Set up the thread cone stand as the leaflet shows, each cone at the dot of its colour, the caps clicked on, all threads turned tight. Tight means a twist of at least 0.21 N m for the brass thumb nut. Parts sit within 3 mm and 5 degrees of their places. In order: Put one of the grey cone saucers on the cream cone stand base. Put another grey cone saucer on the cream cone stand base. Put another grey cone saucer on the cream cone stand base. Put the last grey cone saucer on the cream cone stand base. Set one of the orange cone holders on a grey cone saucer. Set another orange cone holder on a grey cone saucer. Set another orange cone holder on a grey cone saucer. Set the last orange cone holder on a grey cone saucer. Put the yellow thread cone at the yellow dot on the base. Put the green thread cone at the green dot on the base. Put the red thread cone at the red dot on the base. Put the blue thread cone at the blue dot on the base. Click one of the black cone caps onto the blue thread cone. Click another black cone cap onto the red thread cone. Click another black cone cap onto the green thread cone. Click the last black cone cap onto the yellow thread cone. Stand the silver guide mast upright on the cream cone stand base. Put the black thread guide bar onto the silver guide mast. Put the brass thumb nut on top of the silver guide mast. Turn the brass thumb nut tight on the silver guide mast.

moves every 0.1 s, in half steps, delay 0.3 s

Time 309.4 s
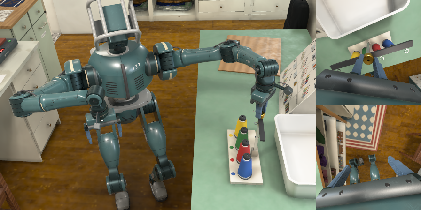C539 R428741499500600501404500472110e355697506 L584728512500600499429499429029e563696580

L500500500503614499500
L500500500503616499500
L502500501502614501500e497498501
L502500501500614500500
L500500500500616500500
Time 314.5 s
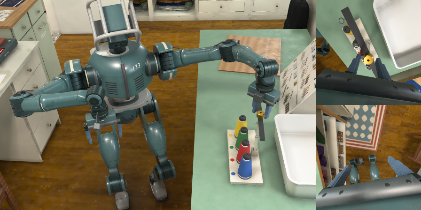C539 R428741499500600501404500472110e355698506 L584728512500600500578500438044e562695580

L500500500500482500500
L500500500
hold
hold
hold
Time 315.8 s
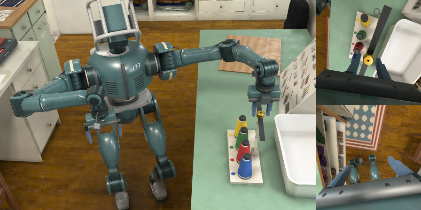C539 R428741499500600501404500472110e355698506 L584729512500600500600500498044e562695580

L500500500500500500466
hold
hold
L500500500500502500500
L500500500500536500500
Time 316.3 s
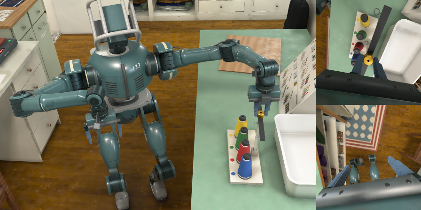C539 R428741499500600501404500472110e355698506 L584729512500600500600500498029e562695580

L500500500500582500500
L500500500501608503500
L500500500501612503500e498498499
L498500499502614501500
L497500501502616501500
L499500502502614501500
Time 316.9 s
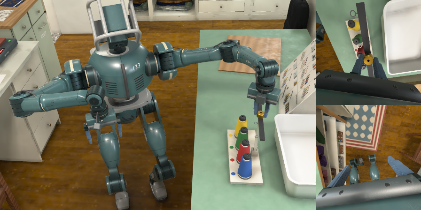C539 R428741499500600501404500472110e355698506 L585729512500600500583500444029e563696580

L499500502501614503500
L499500502504614501500
L500500500504614501500
L500500500502616501500
L499500502502616501500e499494497
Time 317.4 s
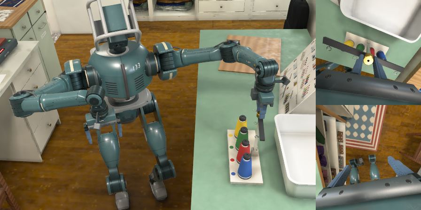C539 R428741499500600501404500472110e355698506 L584729512500600499494499400029e563696581

L499500502502614501500
L500498500502614501500
L500498500502614501500
L500498500502614501500
L499498502500614500500
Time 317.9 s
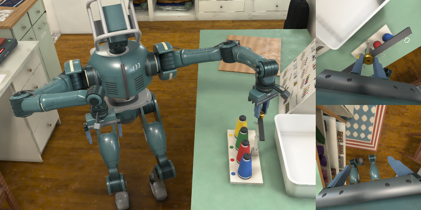C539 R428741499500600501404500472110e355698506 L584729512500600499411499454029e563696580

L499498502500614500500
L500498500502614501500
L500498500503614499500
L500498500502614501500e497498501
L500498500500614500500
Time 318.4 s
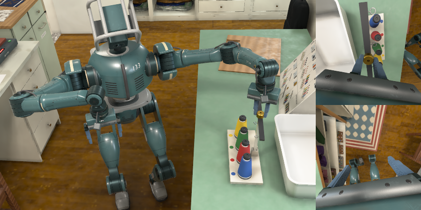C539 R428741499499600501404500472110e355698506 L584729512499600499415500552029e563698580

L500498500502614501500
L500498500502614501500
L499498502502616501500
L499498502502616501500
L499498502502614501500e498496499
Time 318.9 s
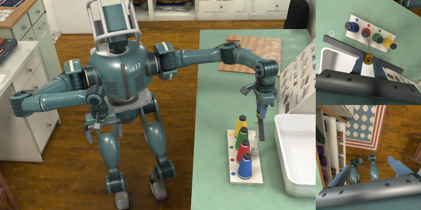C539 R428741499499600501404500472110e355698506 L584729512500600500501500600029e563698580

L500498500502610501500
L500498500502578501500
L500498500503534499500
L499498502
hold
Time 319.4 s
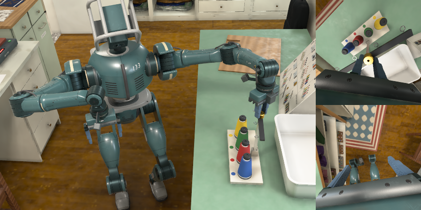C539 R428741499499600501404500472110e355698506 L585729512499600499585501553029e563698580

hold
L500498500500500500515
hold
hold
hold
